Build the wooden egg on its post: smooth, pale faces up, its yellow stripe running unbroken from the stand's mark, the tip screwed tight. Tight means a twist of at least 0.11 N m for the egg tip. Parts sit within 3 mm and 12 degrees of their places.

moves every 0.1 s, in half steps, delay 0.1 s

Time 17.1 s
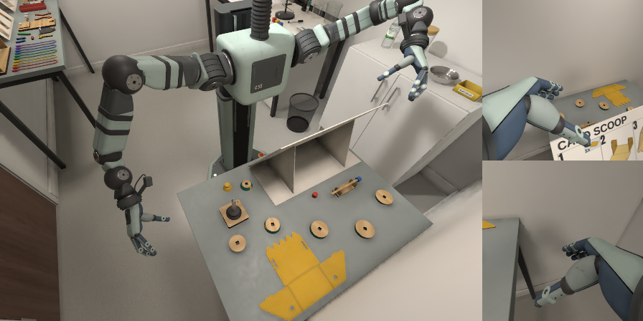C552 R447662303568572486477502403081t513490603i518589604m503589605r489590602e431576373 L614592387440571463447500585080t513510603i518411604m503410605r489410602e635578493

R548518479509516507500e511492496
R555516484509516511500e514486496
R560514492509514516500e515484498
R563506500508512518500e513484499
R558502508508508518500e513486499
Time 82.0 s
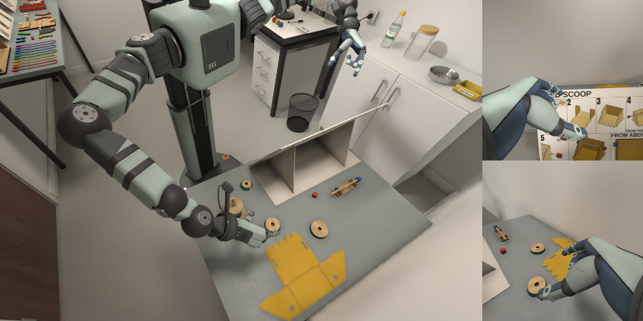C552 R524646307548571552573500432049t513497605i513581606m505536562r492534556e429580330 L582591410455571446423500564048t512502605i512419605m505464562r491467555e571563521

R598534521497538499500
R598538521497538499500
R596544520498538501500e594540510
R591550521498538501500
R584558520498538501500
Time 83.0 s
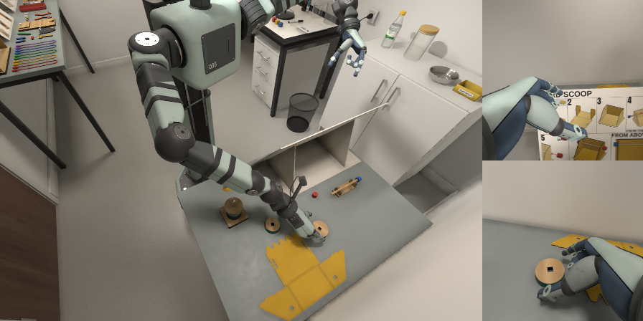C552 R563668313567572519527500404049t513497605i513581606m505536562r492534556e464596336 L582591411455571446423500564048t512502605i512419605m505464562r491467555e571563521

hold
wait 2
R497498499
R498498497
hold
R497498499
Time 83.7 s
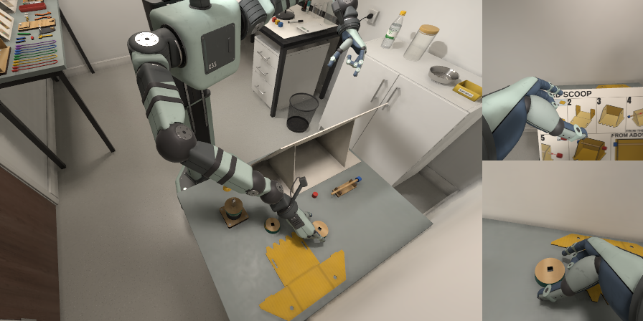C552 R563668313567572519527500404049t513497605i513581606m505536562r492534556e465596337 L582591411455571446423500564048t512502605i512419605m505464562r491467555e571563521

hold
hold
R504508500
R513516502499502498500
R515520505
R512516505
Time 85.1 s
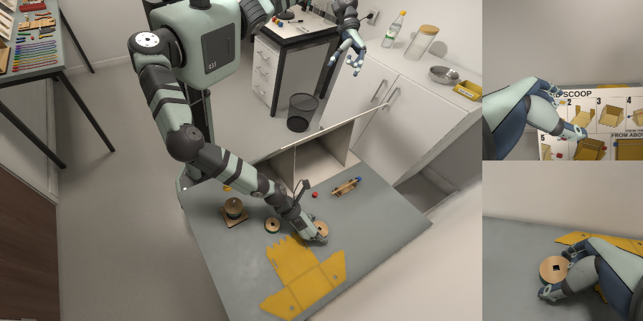C552 R566673313567572518526500404042t513502605i513577606m505536562r492534556e469600339 L582591411455571446423500564048t512502605i512419605m505464562r491467555e571563521

Ri500497500
Rt500503500i500497500
Rt500503500i500497500
Rt500503500i500497500
Ri499497500
Rt499503500i499497500
Rt500503500i500497500
Rt500499500i500501500
Rt500503500i500497500m500500499r500500499
Rt500508500i500492500m500500497r500500497
Rt501511499i501489499
Rm500500497
Rt500511499i501489499m500500497r500500498
Rt500512499i501488499r500500498
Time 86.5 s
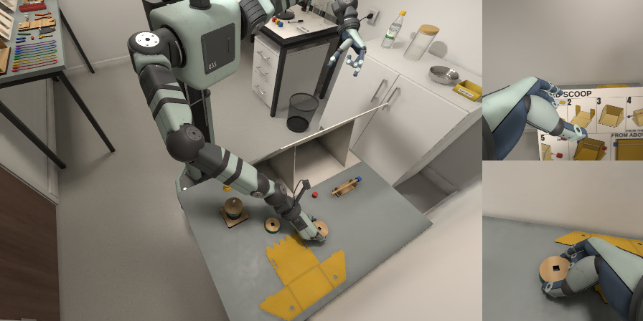C552 R566673313567572518526500404033t513508604i513571605m505537558r492534553e469600339 L582591411455571446423500564048t512502605i512419605m505464562r491467555e571563521

Rm500500497r500500498
Rr500500498
hold
R496486500500496500500m500500498r500500498
R493460500503490501500
R477438500503480501500
R452426505500464500500t501512499m500501498r500501498
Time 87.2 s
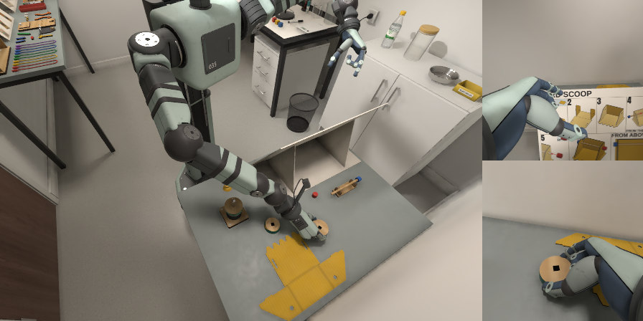C552 R566667314566572522531501405033t513508604i513570605m505537554r492534549e465594336 L582591411455571446423500564048t512502605i512419605m505464562r491467555e571563521

R426430509500454500500e411448464
R409438512502450499500
R400452515502450499500
R396460517502448499500r500501499
R396466517502448499500
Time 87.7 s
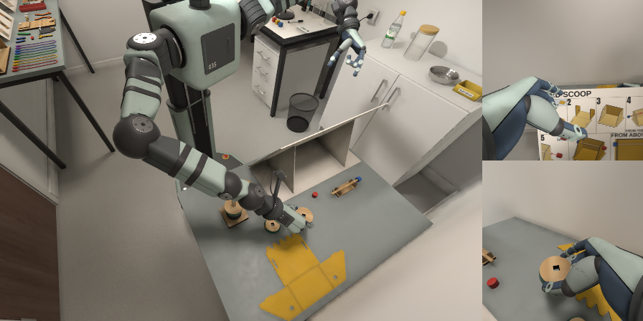C552 R545652317552572546566500425033t513508604i513571605m505538552r492535547e441582330 L582591410455571446423500564048t512502605i512419605m505464562r491467555e571563521

R396466517500448500500
R395466518500448500500
R395468518503448501500
R396474520503450501500
R397480519500450500500
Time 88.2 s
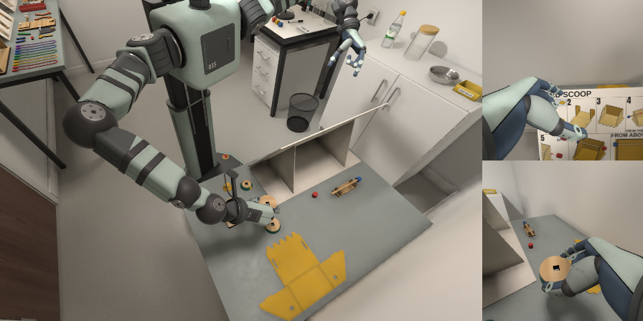C552 R517644323527572564592500462033t513508604i513571605m505538552r492536546e425575331 L582591410455571446423500564048t512502605i512419605m505464562r491467555e571563521

R408488517500456500500
R425498514501464502500
R451504511501474502500
R477504504
hold
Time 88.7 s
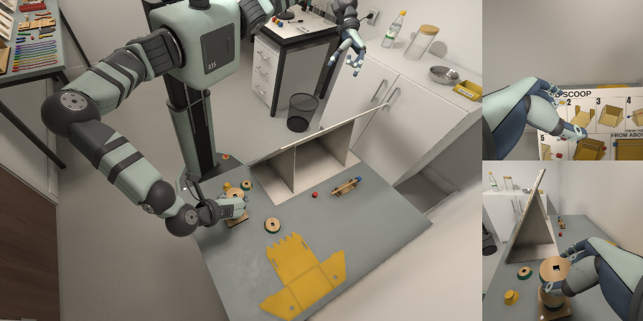C552 R498643326506572569600500492033t513508604i513571605m505538552r492536546e422572332 L582591410455571446423500564048t512502605i512419605m505464562r491467555e571563521

hold
hold
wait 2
R499500503
hold
hold
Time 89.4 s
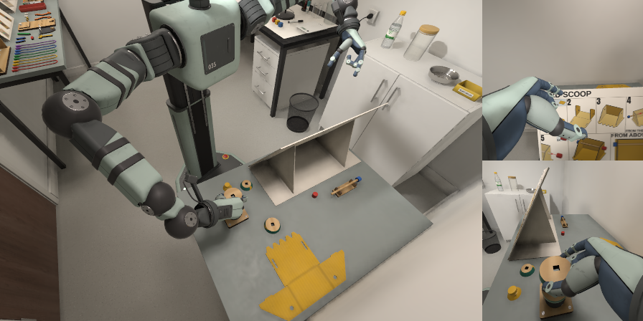C552 R498643326505572569600500493033t513508604i513571605m505538552r492536546e422572332 L582591410455571446423500564048t512502605i512419605m505464562r491467555e571563521

R498498504
hold
hold
R501500502497502499500
R502502503496504500500
R500508504
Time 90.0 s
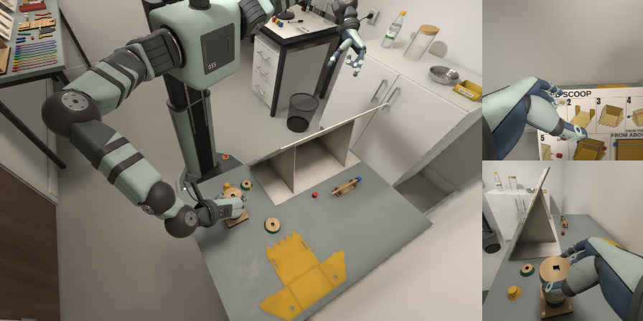C552 R498644327506573569600500492033t513508604i513571605m505538552r492536546e421572332 L582591410455571446423500564048t512502605i512419605m505464562r491467555e571563521

R499512503
R498518501
R498520501
R499520503
R499520503
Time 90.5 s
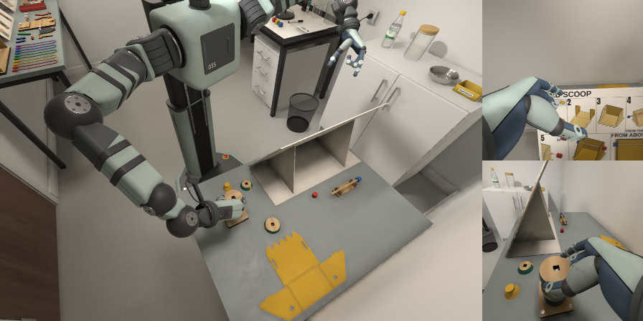C552 R498648327506573568600500491033t513508604i513571605m505538552r492536546e423574331 L582591410455571446423500564048t512502605i512419605m505464562r491467555e571563521

R499528503t502512499i500488499
R498536501
R499530503
R499520503
hold
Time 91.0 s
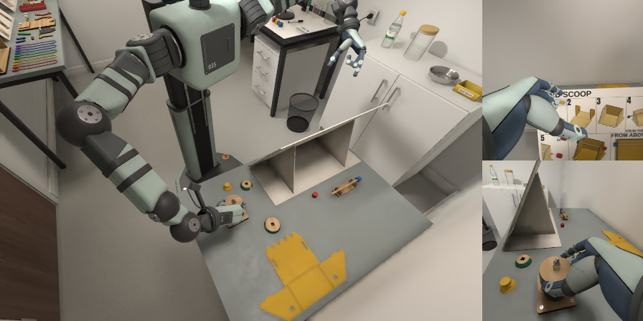C552 R498655327506573568600500491033t514508604i512570605m505538552r492536546e425578331 L582591410455571446423500564048t512502605i512419605m505464562r491467555e571563521

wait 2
Rt500506500i500494500
Rt500499500i500499500
Ri500501500
hold
Rt500499500i500501500
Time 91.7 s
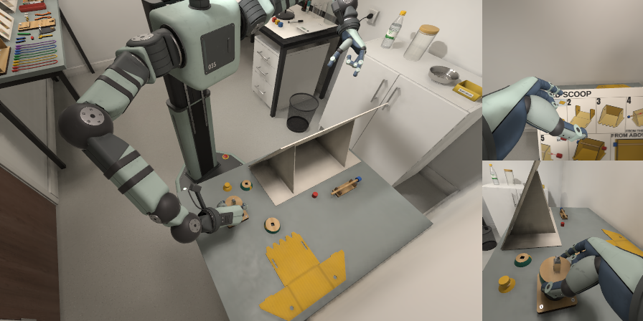C552 R498656327506573568600500491036t513506604i512572605m505538552r492536546e425578331 L582591410455571446423500564048t512502605i512419605m505464562r491467555e571563521

Ri500501500
Rt500495500i500505500
Rt500493500i501508500m500499504r500499504
Rt500493500m500498506r500497505
Rm500499506r500498506
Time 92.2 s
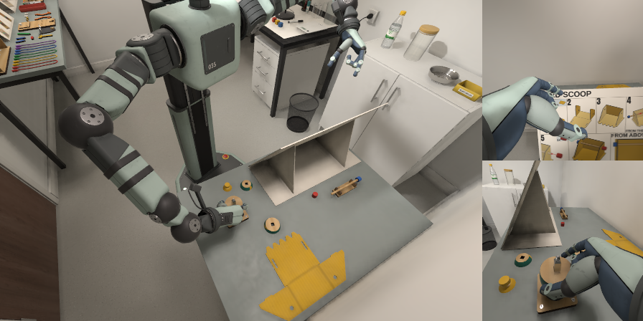C552 R498656327506573568600500491044t513501605i512578605m505537554r492535548e425578331 L582591410455571446423500564048t512502605i512419605m505464562r491467555e571563521

Rm500500505r500499505
Ri500501500m500501504r500500504
hold
Rt499500500m500500502
Rm500500501
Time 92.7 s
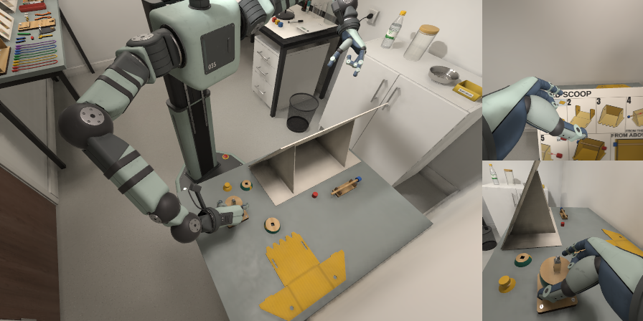C552 R498656327506573568600500491049t513498604i513581605m505536562r492534555e425578330 L582591410455571446423500564048t512502605i512419605m505464562r491467555e571563521

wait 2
R498478492
R499454482497502499500e488486503
R508432474486502496500
R523422472475502496500
R550430478467502496500
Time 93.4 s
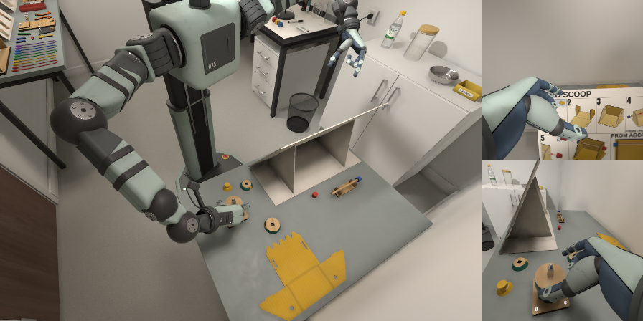C552 R500646322508577563599498490049t512498604i513581605m505537562r492534555e422572331 L582591410455571446423500564048t512502605i512419605m505464562r491467555e571563521

R574454487465504500500
R585494491463504501500
R585532494464504502500
R572562497465504504500
R560576499466504506500
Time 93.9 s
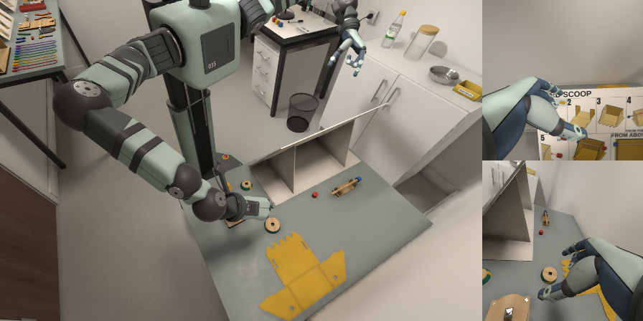C552 R519644318509593536599495487049t512498604i513581605m505537562r492534555e436567330 L582591410455571446423500564048t512502605i512419605m505464562r491467555e571563521

R543584502467504508500
R530586503468504509500
R516574504475502508500
R506556506482502506500
R499532503
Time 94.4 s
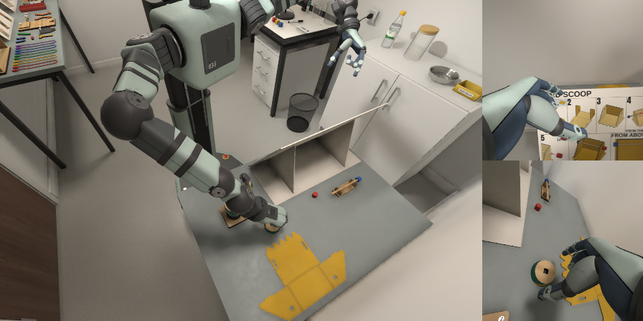C552 R529664317502599511599499486049t512498604i513581605m505537562r492534555e450573331 L582591411455571446423500564048t512502605i512419605m505464562r491467555e571563521

hold
hold
hold
hold
hold
hold
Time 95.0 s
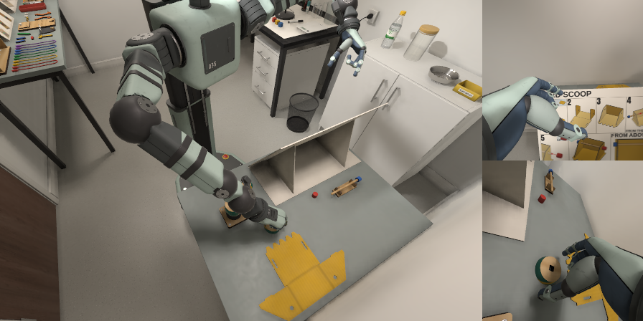C552 R529667317502600509599500485049t512498604i513581605m505537562r492534555e451574331 L582591411455571446423500564048t512502605i512419605m505464562r491467555e571563521

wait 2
Rt504502501i500502500m500500501
Rt527518500i502511497m500499513r500499506
Rt546541490i506527487m498524538r499507528
Rt544561473i507534479m498568537r496541545
Rt516569461i508525482m499586513r494578528
R498498501t490555466m501567489r495578501
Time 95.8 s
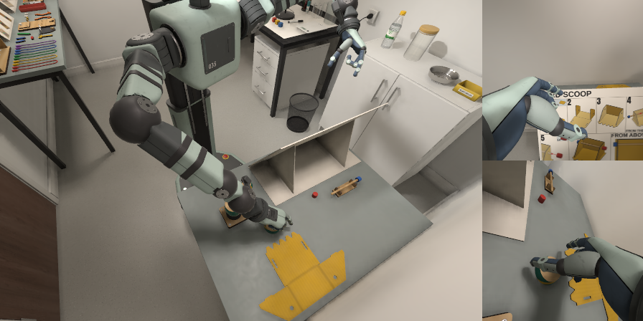C552 R529667317502600509599500485038t563544590i518611591m503576606r490552595e451574331 L582591411455571446423500564048t512502605i512419605m505464562r491467555e571563521

Rt483532479i503505495m501530484
Rt488512493i500500501m500507494r499517488
Rt496497504i494482515m499485509r500497502
Rt495483510i491454525m499444513r502463515
Rt487471511i494433519m501419486r505427499
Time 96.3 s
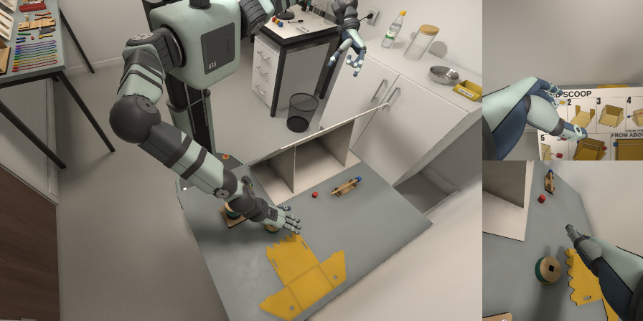C552 R529667317502600509599500485015t549584566i519610593m503614597r486613589e451574331 L582591411455571446423500564048t512502605i512419605m505464562r491467555e571563521

Rt477463503i498440507m502433464r505427468
Rt476468495i500464498m502467463r504455459
Rt483478495
Rt491488496i500497499m501498494r501498491
Ri501497499m500500495r500499494
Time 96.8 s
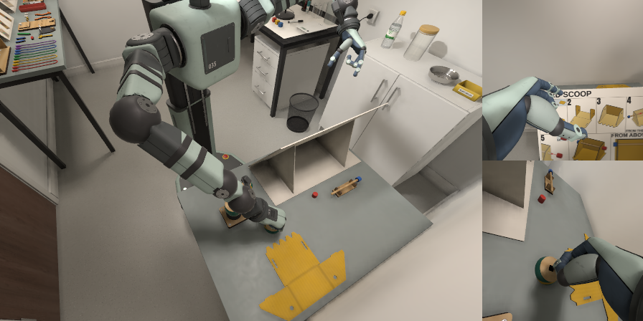C552 R529667317502600509599500485000t522540570i514544606m505536567r492534561e451574331 L582591411455571446423500564048t512502605i512419605m505464562r491467555e571563521

Rt503511506m500498503
Rt504511506i500499500m500498503r500500497
Rt504510506
Rt502510506m500499504
Rt500510505m500499504
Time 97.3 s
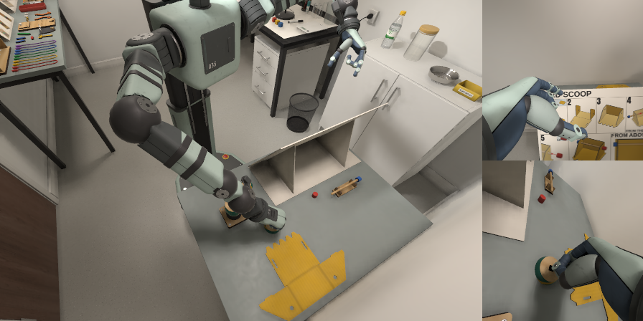C552 R529667317502600509599500485000t524546575i513546606m505534568r492533556e451574331 L582591411455571446423500564048t512502605i512419605m505464562r491467555e571563521

Rt500510505m500499504
Rt500508504m500499504
Rt500506504m500499504
Rt499503504m500499504
Rt499502504m500499504
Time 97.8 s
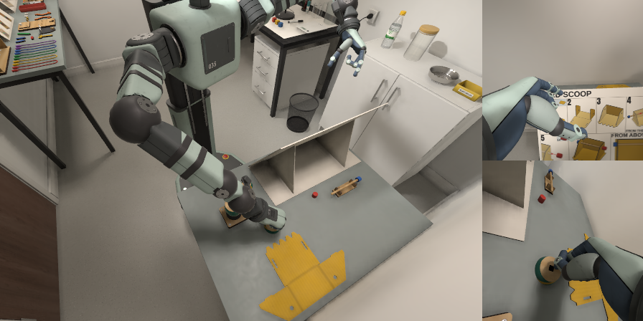C552 R529667317502600509599500485000t526556585i514545606m505532575r492533556e451574331 L582591411455571446423500564048t512502605i512419605m505464562r491467555e571563521

Rt499501503m500499504
Rt499501503m500500504
Rt498500503m500500504
R498502501498500501500m499500504
R497508502t498500502m499500504
R497514502t498500502m500501504
R497516502m500501504
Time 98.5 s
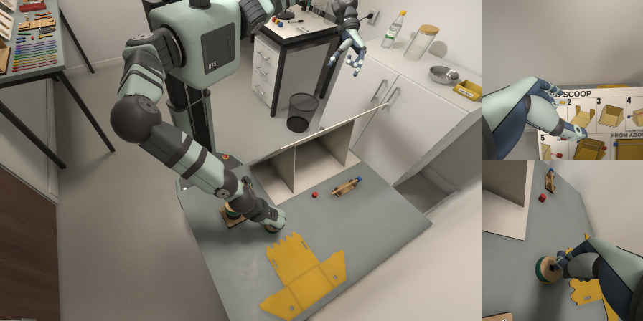C552 R529668317501600508599500485000t526556590i514544606m504531584r492533556e452575331 L582591411455571446423500564048t512502605i512419605m505464562r491467555e571563521

R498514501t498499502m500501504
R499514503m500501504
R499512503m500501504
R498510501500498500500m500501504
R497510502t498499501
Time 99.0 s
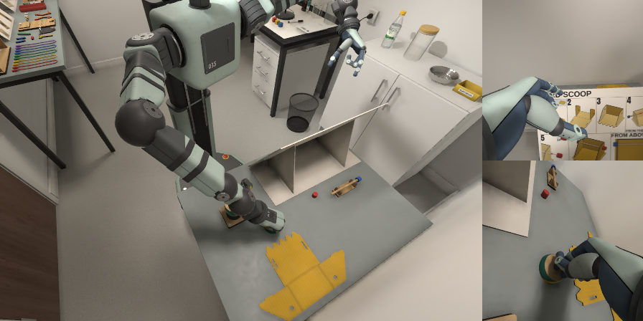C552 R529671317502600508599500485000t527555591i514543605m505533590r492533556e453577331 L582591411455571446423500564048t512502605i512419605m505464562r491467555e571563521

hold
Rt498500501
hold
hold
R496482500501508502500e487494498
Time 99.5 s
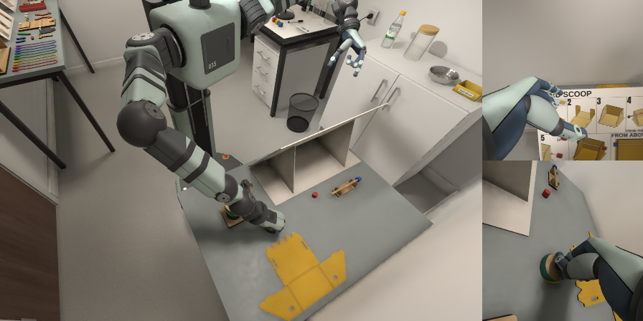C552 R529672317501600508599500486000t526554593i514542605m505533592r492533556e453577331 L582591411455571446423500564048t512502605i512419605m505464562r491467555e571563521

R496460500501516502500e480478498
R492444502500528500500
R484442505500540500500
R472442512500550500500
R462440515498554501500
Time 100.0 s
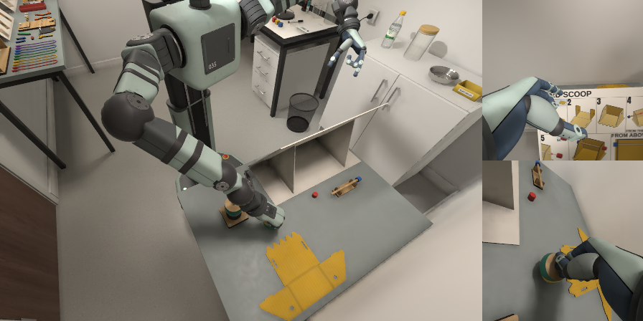C552 R527661318503600508593501463000t526554593i514543606m504533592r492533556e445569331 L582591411455571446423500564048t512502605i512419605m505464562r491467555e571563521

R455442517498556501500
R448448519498558501500
R447456520500558500500
R447460520500554500500e500472507
R447464520498550501500e510472508
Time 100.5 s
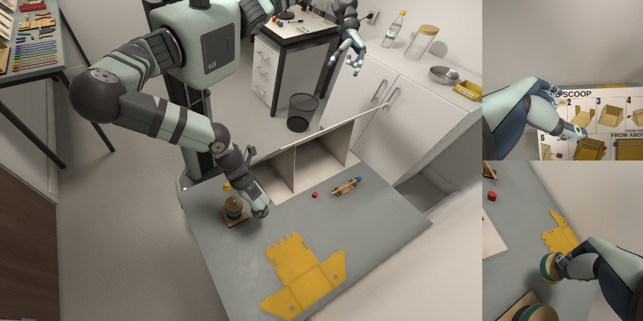C552 R515648323507600506562500422000t526554593i514543606m504533592r492533556e439560332 L582591411455571446423500564048t512502605i512419605m505464562r491467555e571563521

R449468521498548501500e522470510
R451472520498546501500
R453478519501544502500
R455490517501542502500e542468517
R460500514499536503500e548470518
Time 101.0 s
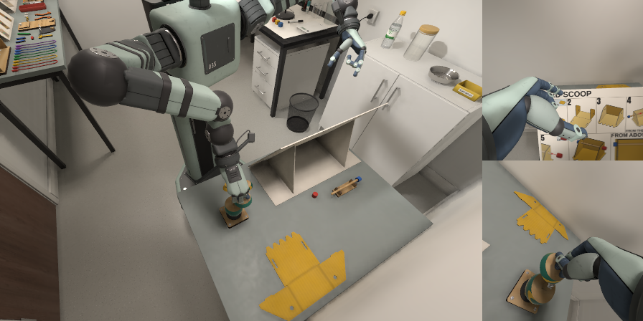C552 R502641328509600503526500403000t526554593i514543606m504533592r492533556e445552335 L582591411455571446423500564048t512502605i512419605m505464562r491467555e571563521

R475504508498522501500e532480511
R489502502
R496500500
hold
hold
